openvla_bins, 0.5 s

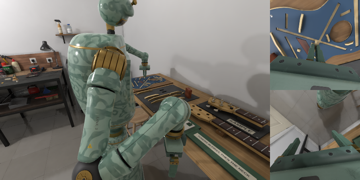R 126 249 462, 3 90 43, 8 -43 90, 110. L 108 -154 1368, 4 91 42, 98 5 -21, 6. Base. Camera 511, -4 -91 -42

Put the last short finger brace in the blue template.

128 128 128 128 128 128 255 64 117 173 129 140 133 0 128 128 128
